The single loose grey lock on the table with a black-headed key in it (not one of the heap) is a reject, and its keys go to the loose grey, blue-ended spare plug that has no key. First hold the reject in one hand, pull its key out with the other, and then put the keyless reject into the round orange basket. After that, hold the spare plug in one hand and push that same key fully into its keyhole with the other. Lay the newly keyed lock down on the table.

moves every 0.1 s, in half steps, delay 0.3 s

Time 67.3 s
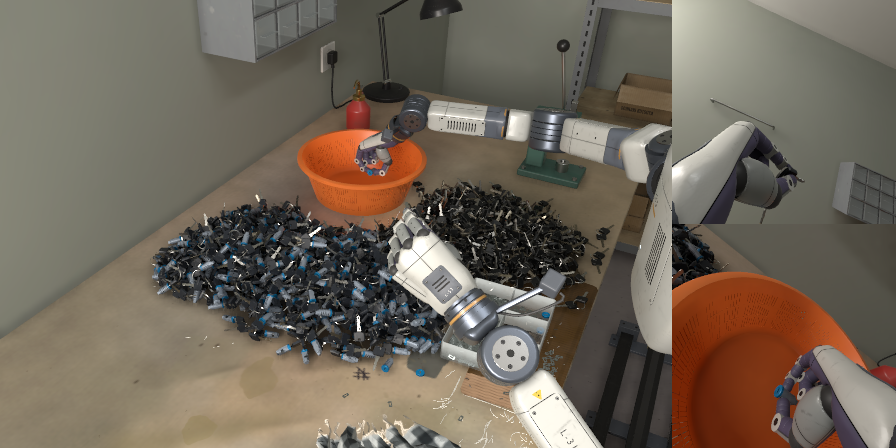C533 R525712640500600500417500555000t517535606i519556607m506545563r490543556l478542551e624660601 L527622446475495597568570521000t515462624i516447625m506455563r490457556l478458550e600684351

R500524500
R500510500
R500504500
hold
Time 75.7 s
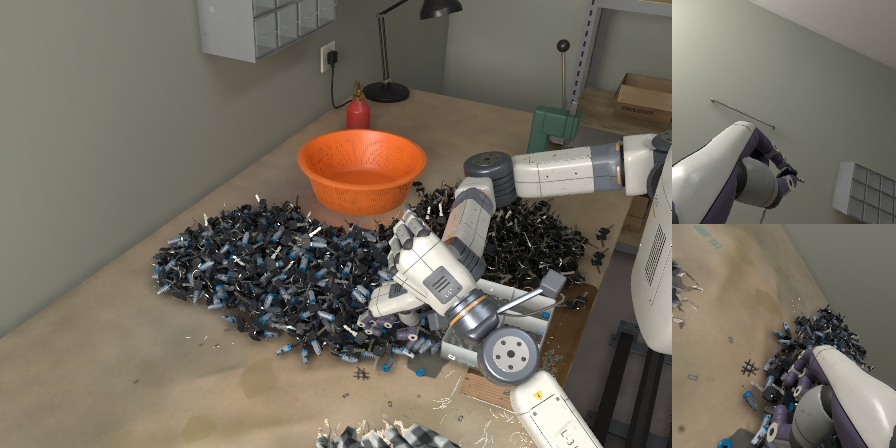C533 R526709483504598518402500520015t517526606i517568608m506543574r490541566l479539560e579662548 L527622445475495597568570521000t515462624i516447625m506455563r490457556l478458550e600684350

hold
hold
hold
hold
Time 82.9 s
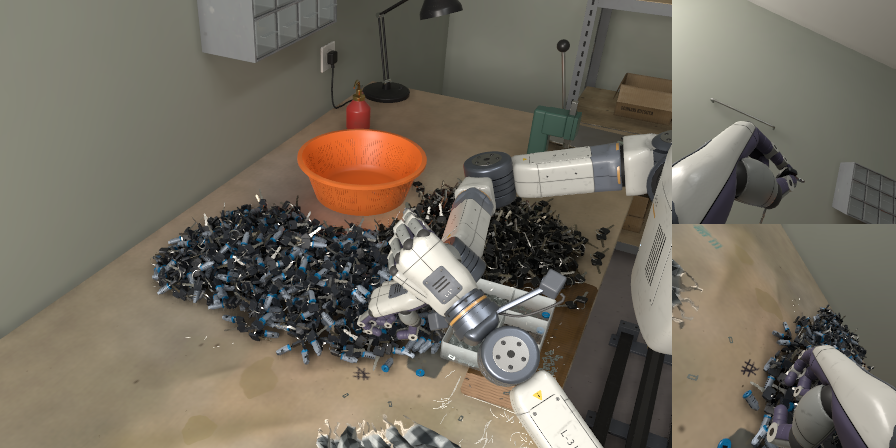C533 R526709483504598518402500520015t517526606i517568608m506543574r490541566l479539560e579662548 L527622445475495597568570521000t515462624i516448625m506455563r490457556l478458550e600684350

R500516492503486516500t500504500i500496500m500500501r500499500l501500500
R498520490503482518500t500503499i500496499m500500499r500500499
R498526490504480522500t501508497i502492497m500500497r500500497l501501498
R496530491504480522500t500499500i500498500m500501500r500501500l500501500
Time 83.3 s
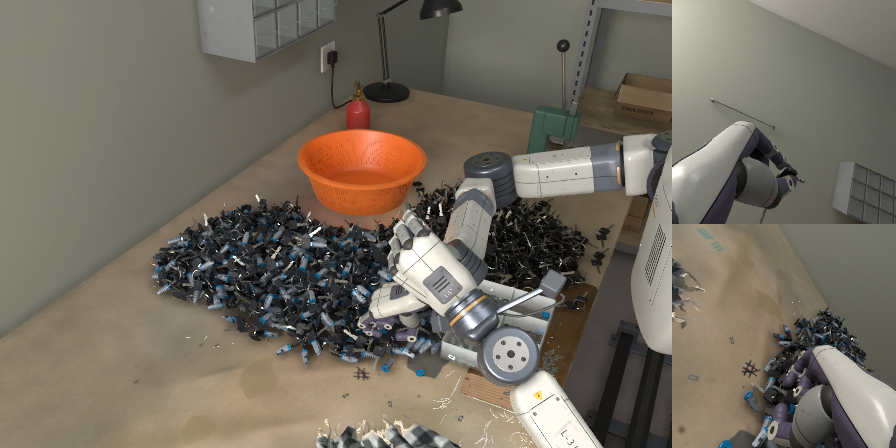C533 R526710483500598519402497518011t517529606i517566608m506543574r490541566l478539559e579663548 L527622445475495597568570521000t515462624i516448625m506455563r490457556l478458550e600684350

R500536492504482522500t501504499i501494498m500500499r500500499l500500499e508512511
R501542496503484516500t500497502i499504502m500500502r500500502l500500502e508514509
R502544500502490510500m500500502e507516507
R503540504l500500501
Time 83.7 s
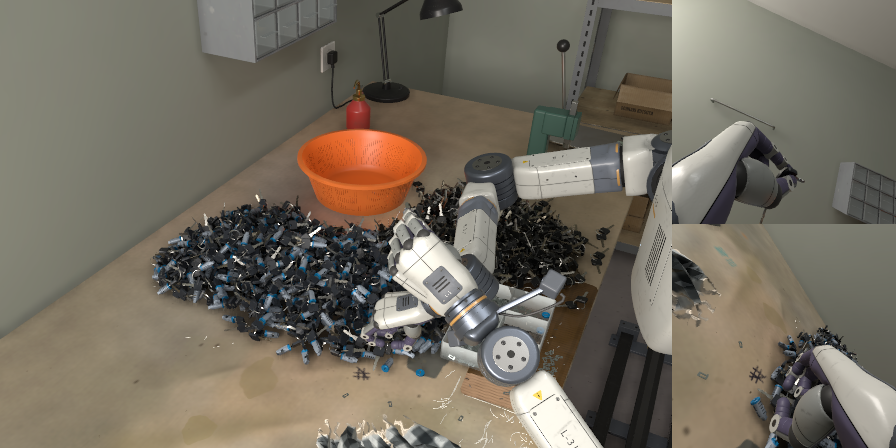C533 R525714481485597521401484505002t518534604i519559606m506544572r490540564l479539558e580665550 L527622445475495597568570521000t515462624i516448625m506455563r490457556l478458550e600684350

R503532506
R503524506
R501518504
R500512502
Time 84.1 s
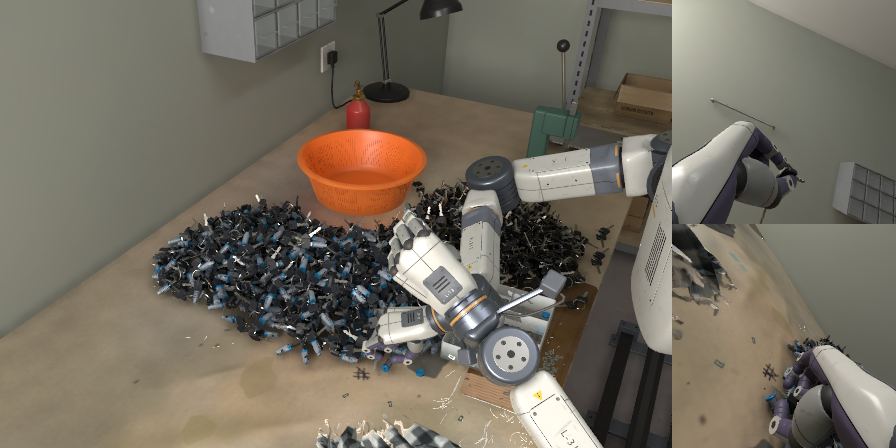C533 R525722481476595521403476498006t518532606i518563607m506544574r490540566l479539560e581668551 L527622445475495597568570521000t515462624i516448625m506455563r490457556l478458550e600684350

hold
hold
hold
hold
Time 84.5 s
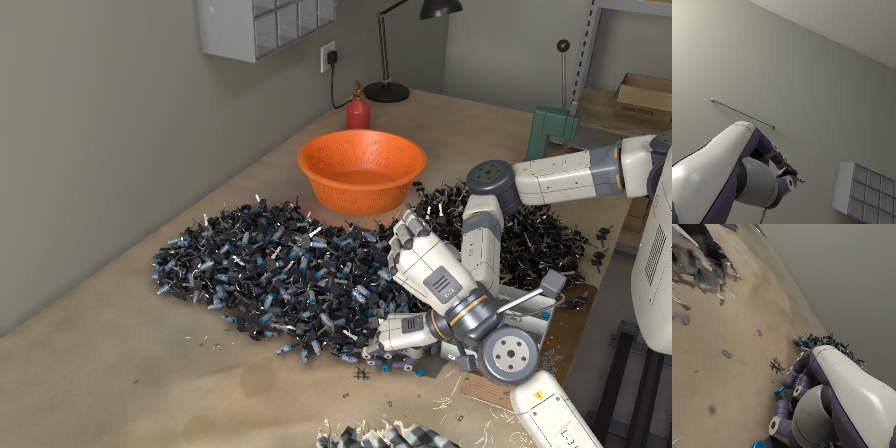C533 R525726481476595521403476498007t518531606i518563607m506544574r490540566l479539560e582670552 L527622445475495597568570521000t515462624i516448625m506455563r490457556l478458550e600684350

hold
hold
hold
hold
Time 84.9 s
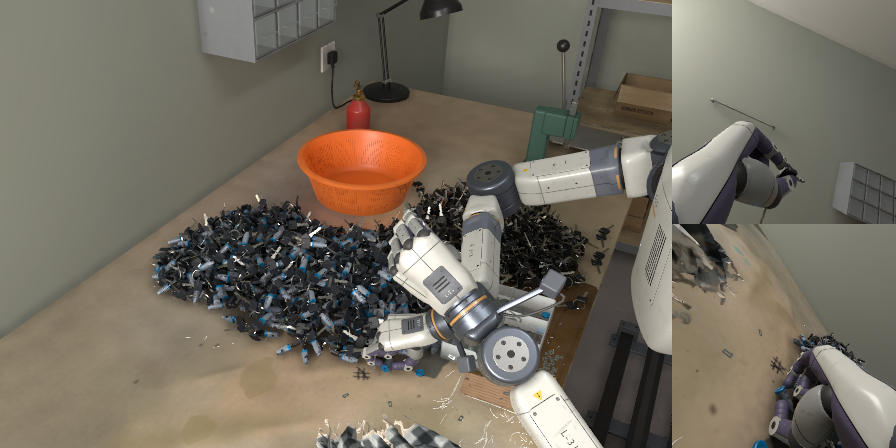C533 R525726481476595521403476498007t518531606i518563607m506544574r490540566l479539560e582670552 L527622445475495597568570521000t515462624i516448625m506455563r490457556l478458550e600684350

hold
hold
hold
hold
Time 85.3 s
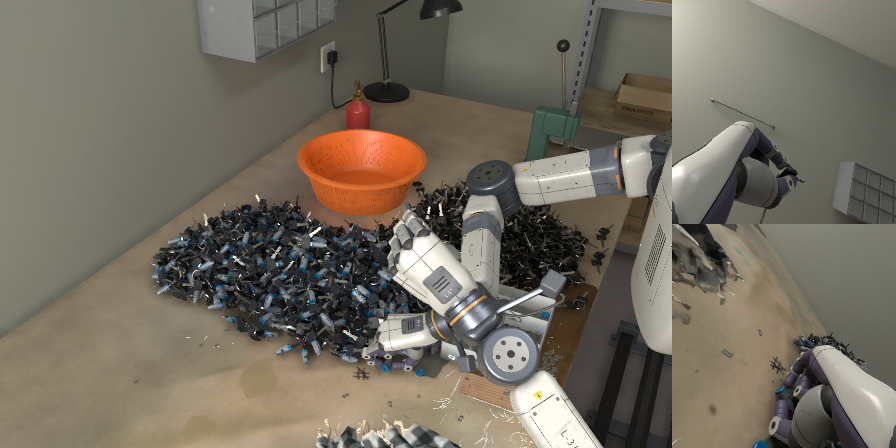C533 R525726481476595521403476498007t518531606i518563607m506544574r490540566l479539560e582670552 L527622445475495597568570521000t515462624i516448625m506455563r490457556l478458550e600684350

Rt500502500i500498500
R500502500t500505500i501495500
hold
Ri501495500
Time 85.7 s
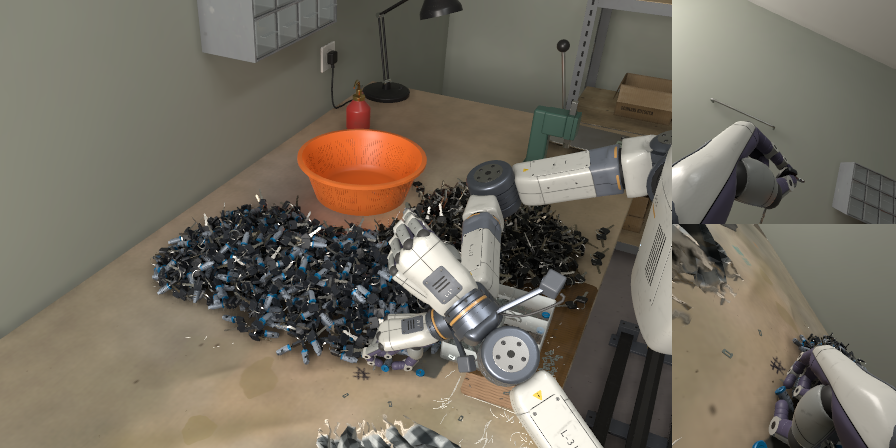C533 R525726481476595521403476498007t518531606i518563607m506544574r490540566l479539560e582670552 L527622445475495597568570521000t515462624i516448625m506455563r490457556l478458550e600684350

Rt500499499i500499499
Rt500501498i500498498m500500498r500500498l500500498
Rt500504497i500496497m500500497r500500497l501500497
Rt501504498m500500497
